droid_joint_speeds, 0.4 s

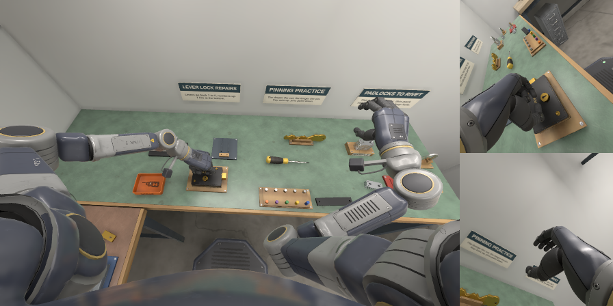R joints -38 17 89 123 50 -66 -53, 479 -357 355, 77 -4 -64, 64 -3 77, 50, tips 15 14 124, 21 79 126, 4 79 125, -12 80 122, -28 82 109. L joints 46 73 -125 80 -57 37 99, 418 132 55, 0 0 -100, 1 100 0, 6, tips 18 -32 106, 18 -62 108, 7 -44 74, -10 -41 66, -21 -39 59. Torso joints 773. Base. Head 3 58. Camera 102 5 739, 53 3 -85, 5 -100 0

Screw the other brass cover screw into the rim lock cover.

[0.00, 0.00, 0.00, 0.00, 0.00, 0.00, 0.00, 0.48, 0.000, 0.000, 0.000, 0.000, 0.000, 0.000, 0.000, 0.000, 0.000, 0.000, 0.000, 0.000, 0.000, 0.000, 0.000, -0.14, 0.27, -0.44, 0.30, -0.03, -0.94, 1.00, 0.94, 0.000, 0.000, 0.000, 0.000, 0.000, 0.000, 0.000, 0.000, 0.000, 0.000, 0.000, 0.000, 0.000, 0.000, 0.000, 0.000, 0.000, 0.000, 0.000, 0.00, 0.00]
